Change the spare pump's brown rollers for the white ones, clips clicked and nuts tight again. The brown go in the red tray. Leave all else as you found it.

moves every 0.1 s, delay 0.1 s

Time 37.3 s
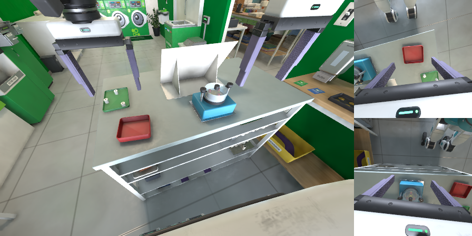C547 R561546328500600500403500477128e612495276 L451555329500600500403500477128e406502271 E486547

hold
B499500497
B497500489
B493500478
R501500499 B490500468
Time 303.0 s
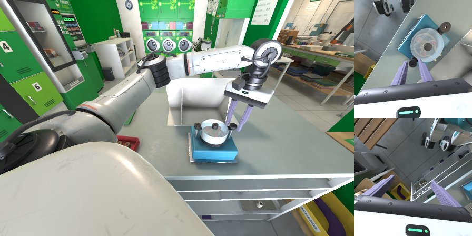C539 R615550220500600500434500575128e594498150 L556583337500600500415500553036e483530341 E548539

L500500500500446500500
L500500500500446500500
L500500500500446500500
L500500500500446500500e497496500
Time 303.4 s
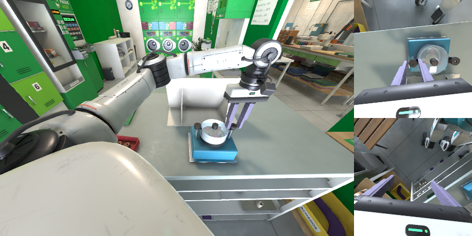C539 R615550220500600500434500575128e594499150 L556583337500600500404500473036e483529341 E548539

L500500500500446500500
L500500500500446499500
L500500499500446500500
L500500500500446500500
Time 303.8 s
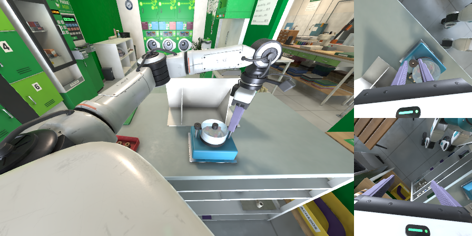C539 R615550220500600500434500575128e594499150 L556583337500600500454500411036e482528341 E548539

L500500500500446500500
L500500500500446500500
L500500500500446500500
L500500500500446500500e500493499
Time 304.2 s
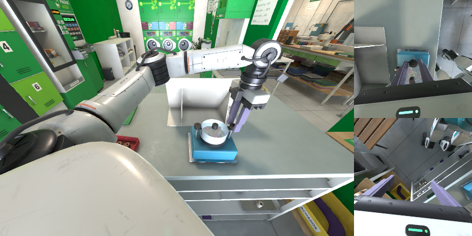C539 R615550220500600500434500575128e594499150 L556583337500600500535500406036e482528341 E548539

L500500500500446500500
L500499500501446500500
L500500500500446500500
L500500500500447500500
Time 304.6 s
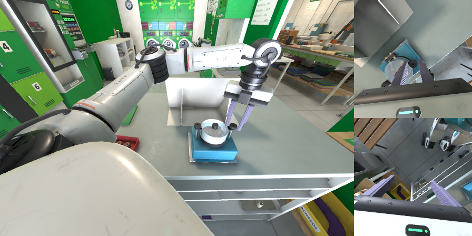C539 R615550220500600500434500575128e594498150 L556583337500600500592500462036e482525341 E548539

L500500500500446500500
L500500500500446500500
L500500500500446500500
L500500500500446500500
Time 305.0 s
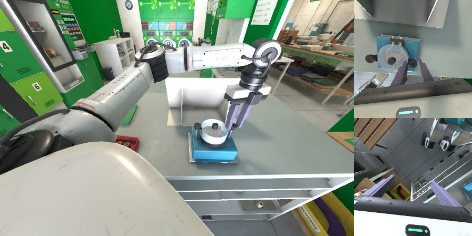C539 R615550220500600500434500575128e594498150 L556583337500600500591500542036e482524341 E548539

L500500500500446500500
L500500500500450500500
L500500500500469500500
hold
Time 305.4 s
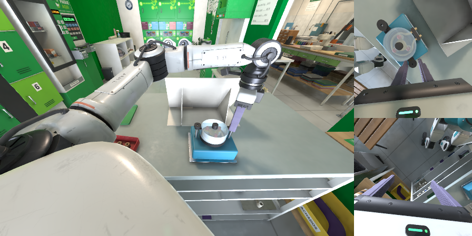C539 R615550220500600500434500575128e594498150 L556583337500600500538500593036e482523341 E548539

hold
L500500500500500500500
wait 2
L500500500500503500481
L500500500500509500500
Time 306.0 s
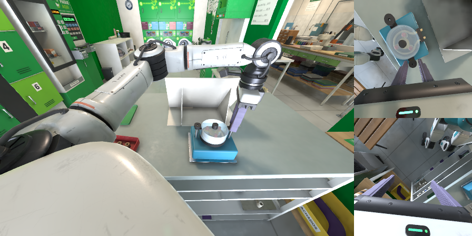C539 R615550220500600500434500575128e594498150 L556583337500600500534500594036e482523341 E548539

L500500500500527500500
L500500500500545500500
L500500501500552500500
L500500501500554500500e501500500
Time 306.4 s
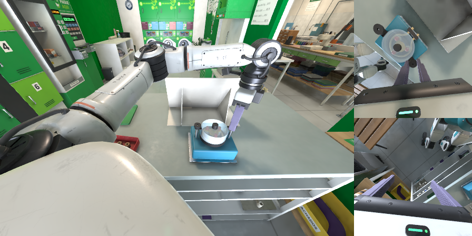C539 R615550220500600500434500575128e594498150 L556583337500600500575500566027e482525341 E548539

L500500501500554500500
L500500500500554500500
L500500500500554500500
L500500500500554500500
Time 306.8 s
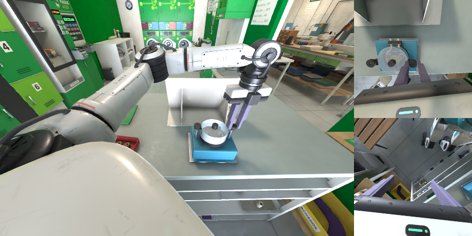C539 R615550220500600500434500575128e594499150 L556583337500600500600500490027e482526341 E548539

L500500501500554500500
L500500501500554500500
L500500501500554500500
L500500501500554500500
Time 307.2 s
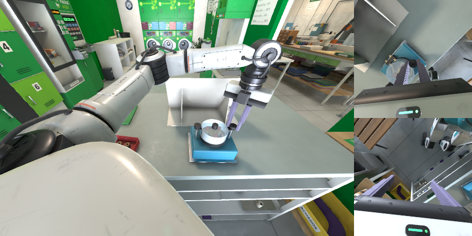C539 R615550220500600500434500575128e594499150 L556583337500600500560500420027e482527341 E548539

L500500501500554500500
L500500501500554500500
L500500501500554500500
L500500501500554500500e499499500
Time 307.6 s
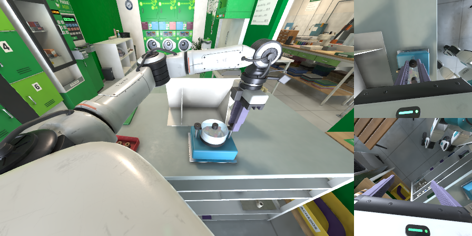C539 R615550220500600500434500575128e594499150 L556584337500600500482500402027e483529341 E548539

L500500501500554500500
L500500501500554500500
L500500501500554500500
L500500501500554500500
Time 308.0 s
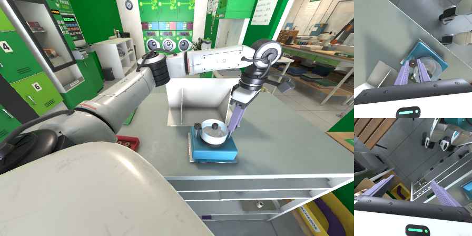C539 R615550220500600500434500575128e594499150 L556584337500600500416500446027e483529341 E548539

L500500501500554500500
L500500501500554500500
L500500501500554500500
L500500501500554500500
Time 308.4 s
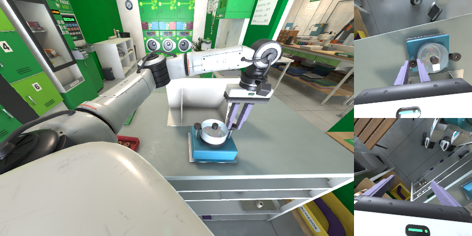C539 R615550220500600500434500575128e594499150 L556584337500600500403500525027e483530342 E548539

L500500501500554500500
L500500501500554500500
L500500501500554500500
L500500501500550500510
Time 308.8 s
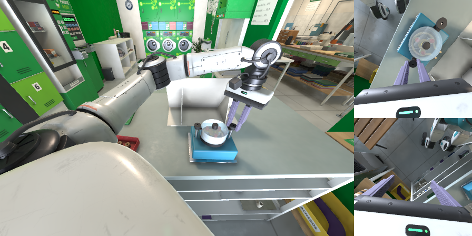C539 R615550220500600500434500575128e594499150 L556584337500600500453500588027e483531342 E548539

L500500501500528500509
L500500501500502500500
L500500500500475500500e499495500
L500500500500455500500
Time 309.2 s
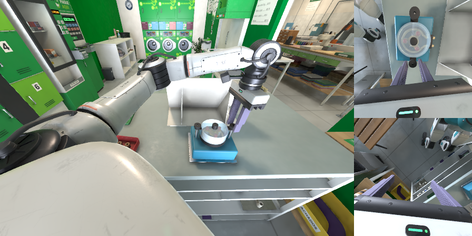C539 R615550220500600500434500575128e594498149 L556584337500600500478500598036e483531342 E548539

L500500500500447500500
L500500499499446500500
L500500499499446500500
L500500500500446500500
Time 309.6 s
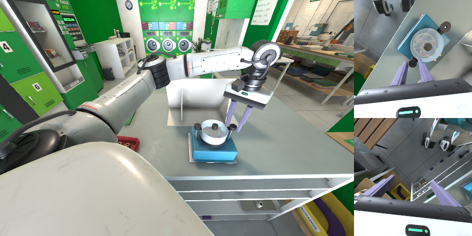C539 R615550220500600500434500575128e594499149 L556584337500600500415500553036e483530342 E548539

L500500500500447500500
L500500500500447500500
L500500500500446500500
L500500500500446500500e500494499
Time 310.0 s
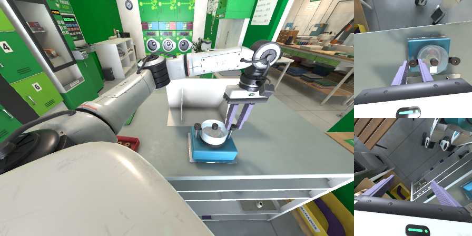C539 R615550220500600500434500575128e594499149 L556584337500600500403500474036e483530342 E548539

L500500500500446500500
L500499500500446500500
L500500500500446500500
L500501500500446500500
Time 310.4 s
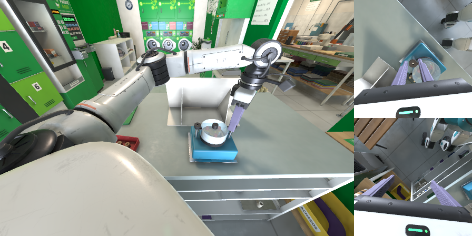C539 R615549220500600500434500575128e594498150 L556583337500600500454500411036e482528341 E548539

L500500500500447500500
L500500500500447500500
L500500500500446500500
L500500500500446500500
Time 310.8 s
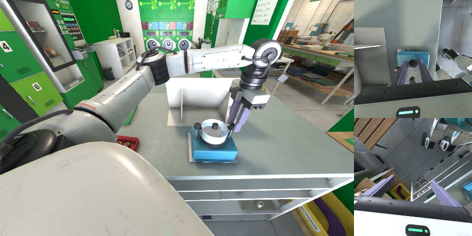C539 R615550220500600500434500575128e594498150 L556584337500600500533500406036e482527341 E548539

L500500500501446500500
L500500500501446500500
L500499500500446500500
L500500500500446500500e499493499
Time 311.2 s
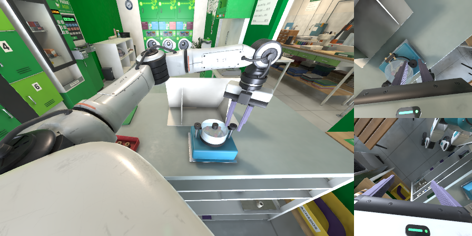C539 R615550220500600500434500575128e594498150 L556583337500600500592500460036e482526341 E548539

L500500500500446500500
L500500499500447500500
L500500500500447500500
L500500501500446500500
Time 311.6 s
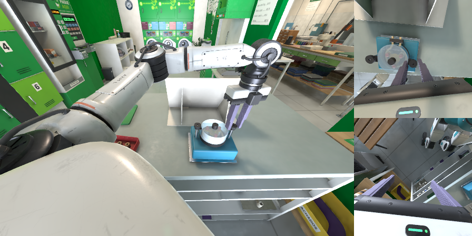C539 R615550220500600500434500575128e594498150 L556584337500600500592500540036e482524341 E548539

L500500500500446500500
L500500500500450500482
L500500500500472500500
L500500500500498500500
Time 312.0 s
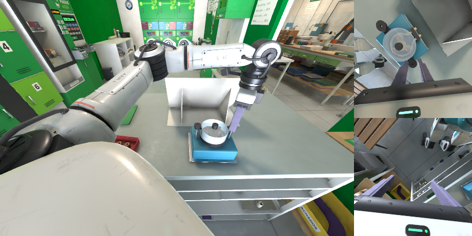C539 R615550220500600500434500575128e594498150 L556584337500600500540500592036e482523341 E548539

L500500500500524500500
L500500500500542500500
L500500500500549500500
L500500500500551500500
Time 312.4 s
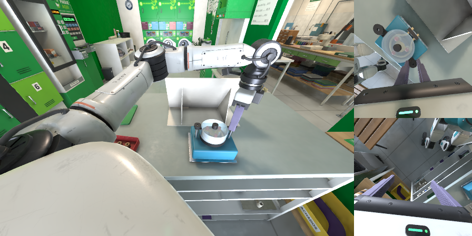C539 R615550220500600500434500575128e594499150 L556584337500600500574500567026e482524341 E548539

L500500500500551500500
L500500500500550500490
L500500500500550500500
L500500500500551500500
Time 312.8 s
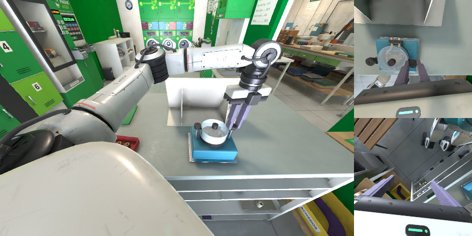C539 R615550220500600500434500575128e594498150 L556584337500600500600500497026e482526341 E548539

L500500500500551500500
L500500500500551500500e500499500
L499500500500551500500
L499500500500550500500
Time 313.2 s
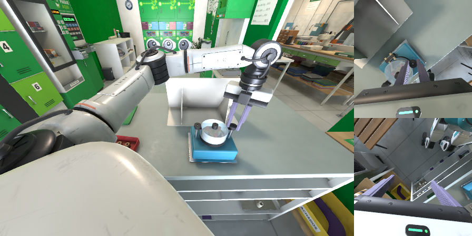C539 R615550220500600500434500575128e594499150 L556584337500600500569500427026e482527341 E548539

L499500500500550500500
L499500500500547500500
L499500500500529500500
L499500501500510500500
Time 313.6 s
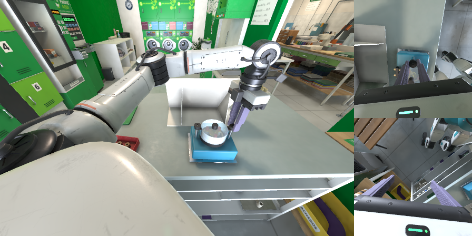C539 R615550220500600500434500575128e593499149 L556584337500600500506500400026e482528341 E548539

hold
hold
L499500501500510500500
L499500501500520500500
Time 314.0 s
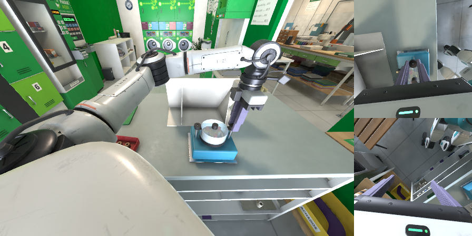C539 R615550220500600500434500575128e594499150 L556584337500600500499500400026e482528341 E548539

L499500501500524501500
L499500501500524501500
L499500501500524500500
L499500501500524500500
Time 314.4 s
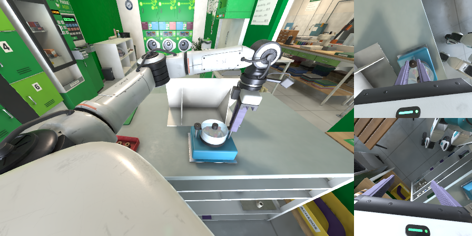C539 R615550220500600500434500575128e594499150 L557584337500600500464500407026e482529342 E548539

L499500501500525500500
L499500501500525500500
L499500501500525500500
L499500501500524500500
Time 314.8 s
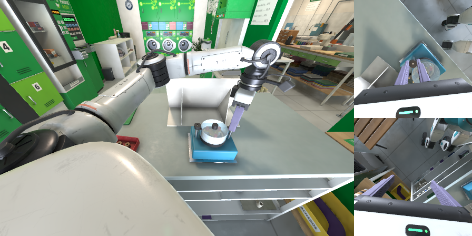C539 R615550220500600500434500575128e594499150 L556584337500600500433500426026e482529342 E548539

L499500501500518500500
L500500500500495500500
hold
hold
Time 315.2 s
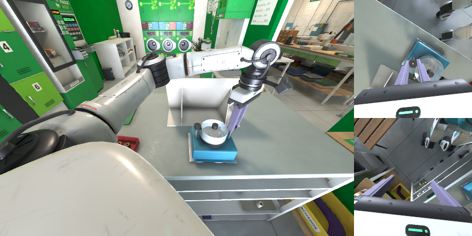C539 R615550220500600500434500575128e594499149 L556584337500600500426500433025e482529341 E548539

hold
hold
L500500500500511500500
L500500500500523500500
L500500500500529500500
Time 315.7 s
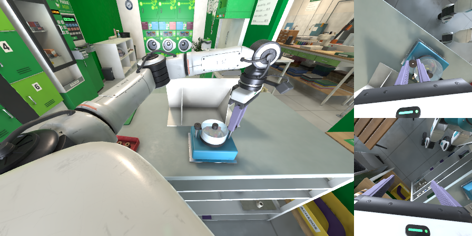C539 R615550220500600500434500575128e594499150 L556584337500600500420500440025e482530342 E548539

L500500500500527500500
L500500500500518500500
hold
hold
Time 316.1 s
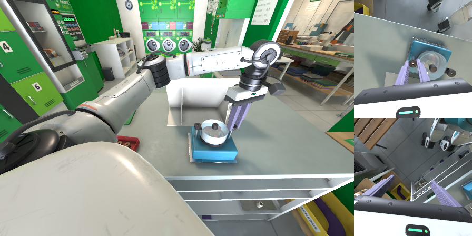C539 R615550220500600500434500575128e594499149 L556584337500600500406500466025e483530342 E548539

L500500499500503500510
hold
L500500499500502500500
L500500500
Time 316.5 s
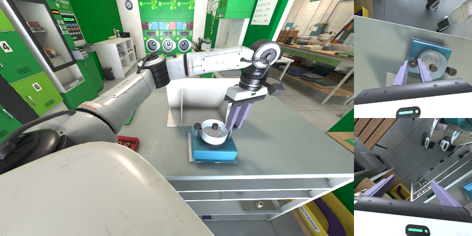C539 R615550220500600500434500575128e594499150 L556584337500600500406500467035e483530342 E548539

hold
hold
L500495500
L500490500500499500525
L498485497500495500500
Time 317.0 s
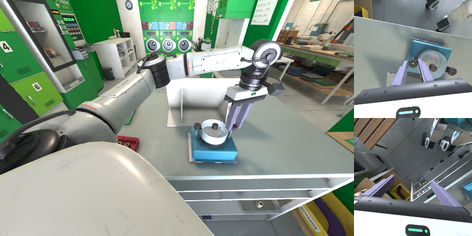C539 R615550220500600500434500575128e594499149 L556582337500600500405500468035e483529341 E548539

L496481493500491500500
L493474487500488500500
L489467481500486500500e492474497
L487464477500486500500e489465495
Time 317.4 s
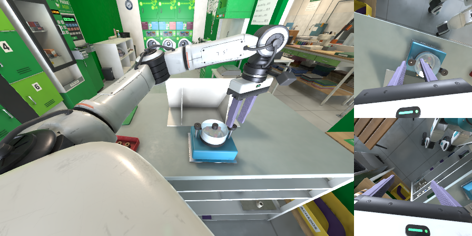C539 R615550220500600500434500575128e594499149 L554573332500600500411500454060e481522341 E548539

L486466476500486500500e490468494
L488474480499487501500e493478495
L491482486499488501500e495483495
L496489492499491500500e496486495
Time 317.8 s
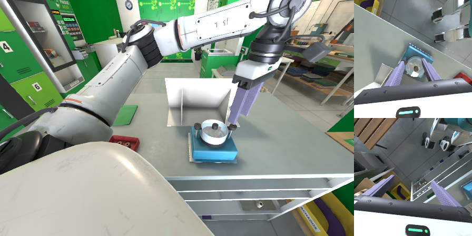C539 R615550220500600500434500575128e594499150 L548560323500600500423500437060e477511338 E548539

L498495496500495500500e497491497
L499499499500497500500e499496499
L500500500
hold
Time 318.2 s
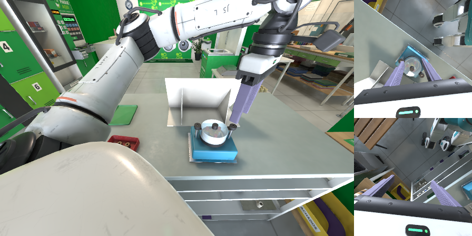C539 R615550220500600500434500575128e594499150 L548558322500600500428500431060e476508338 E548539

hold
hold
hold
hold
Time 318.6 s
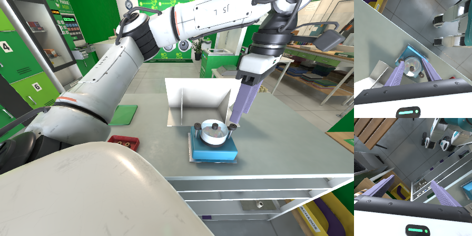C539 R615550220500600500434500575128e594499149 L548557322500600500428500431060e476508338 E548539

hold
hold
hold
hold
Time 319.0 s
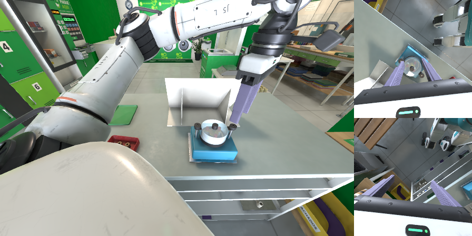C539 R615550220500600500434500575128e594499149 L548557322500600500428500431060e476508338 E548539

done
